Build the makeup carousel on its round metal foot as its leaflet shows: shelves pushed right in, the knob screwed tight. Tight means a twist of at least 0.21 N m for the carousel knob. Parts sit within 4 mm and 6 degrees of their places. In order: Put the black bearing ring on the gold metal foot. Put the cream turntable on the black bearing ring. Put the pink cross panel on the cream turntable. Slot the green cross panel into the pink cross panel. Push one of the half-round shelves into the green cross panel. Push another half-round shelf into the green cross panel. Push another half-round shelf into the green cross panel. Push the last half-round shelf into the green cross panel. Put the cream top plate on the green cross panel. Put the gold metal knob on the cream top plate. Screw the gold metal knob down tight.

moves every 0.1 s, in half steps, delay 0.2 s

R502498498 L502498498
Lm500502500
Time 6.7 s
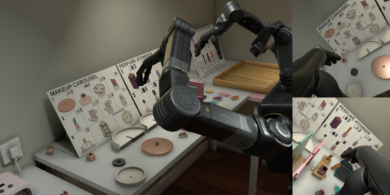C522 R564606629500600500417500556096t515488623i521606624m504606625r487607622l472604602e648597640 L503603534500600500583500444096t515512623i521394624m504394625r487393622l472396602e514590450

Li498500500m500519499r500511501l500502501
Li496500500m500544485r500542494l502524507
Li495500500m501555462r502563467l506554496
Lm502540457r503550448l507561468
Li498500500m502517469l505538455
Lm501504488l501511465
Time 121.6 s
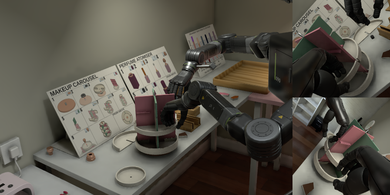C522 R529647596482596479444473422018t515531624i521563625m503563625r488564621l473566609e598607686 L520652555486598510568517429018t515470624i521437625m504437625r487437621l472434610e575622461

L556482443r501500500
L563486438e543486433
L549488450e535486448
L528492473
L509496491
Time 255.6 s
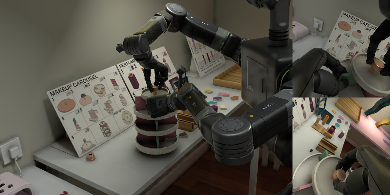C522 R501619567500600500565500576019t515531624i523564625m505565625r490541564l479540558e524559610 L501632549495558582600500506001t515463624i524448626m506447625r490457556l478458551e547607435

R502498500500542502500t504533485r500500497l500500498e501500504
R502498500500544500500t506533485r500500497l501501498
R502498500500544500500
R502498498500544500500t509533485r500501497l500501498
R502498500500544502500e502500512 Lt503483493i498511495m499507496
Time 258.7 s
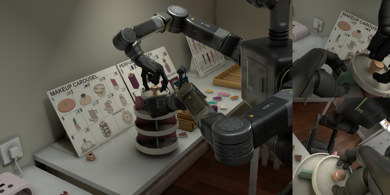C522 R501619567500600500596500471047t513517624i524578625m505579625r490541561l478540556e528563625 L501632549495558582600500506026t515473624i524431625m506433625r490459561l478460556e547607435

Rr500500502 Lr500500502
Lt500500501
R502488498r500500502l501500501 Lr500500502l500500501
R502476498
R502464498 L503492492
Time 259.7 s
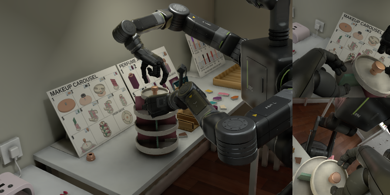C522 R502610571500600500596500472048t515516624i524578625m506578625r490540566l479539559e530561628 L502629545495558582600500506026t515474625i524432626m506433625r490459566l478461560e549604431

R519470585e539498554 L507450432
R519468583e538504551 L508446424
R519468583e538506549 L508446422
R518468581e539502543 L506446424
R514478560e532496530 L505458444
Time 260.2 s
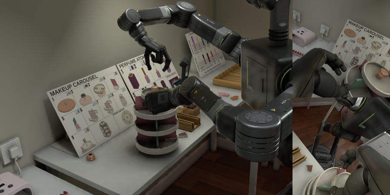C522 R505603591500600499596500471048t515516624i524578625m506578625r490540566l479539559e540561641 L503618530495558582600500506026t515474625i524432626m506433625r490459566l478461560e560594419

R508488531 L504478472
hold
hold
hold
hold
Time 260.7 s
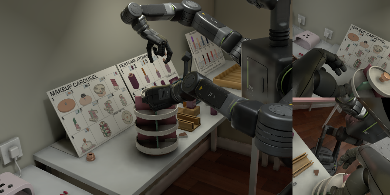C522 R507600599500600500596500471048t515516624i524578625m506578625r490540566l479539559e544560645 L503613523495558582600500506026t515474625i524432626m506433625r490459566l478461560e566590415

hold
R504498499
hold
hold
hold
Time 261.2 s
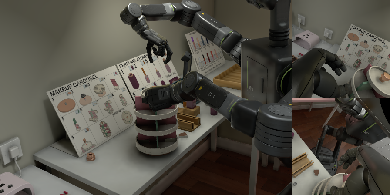C522 R507600599500600500596500471048t515516624i524578625m506578625r490540566l479539559e544560645 L503613523495558582600500506026t515474625i524432626m506433625r490459566l478461560e566590415

hold
hold
hold
hold
hold
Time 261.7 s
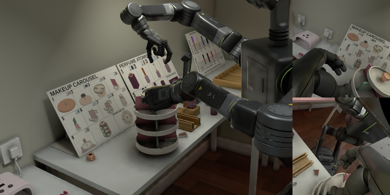C522 R507600599500600500596500471048t515516624i524578625m506578625r490540566l479539559e544560645 L503613523495558582600500506026t515474625i524432626m506433625r490459566l478461560e566590415

done
